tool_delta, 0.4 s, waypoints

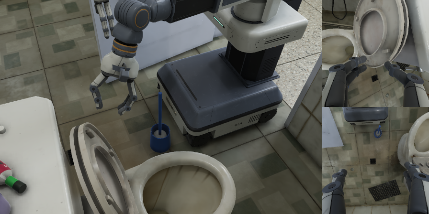R -190 585 882, 0 100 0, 39 0 -92, 126, tips 0 -75 146, 12 74 147, -12 74 147. L -129 605 522, -27 88 -39, -95 -32 -6, 40, tips 0 29 145, 12 -28 147, -12 -28 147. Camera 1377, 0 76 65, 100 0 0

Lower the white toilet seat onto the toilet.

R500500500500500500500 L567547516496505496500t500500501i500500500m500500500
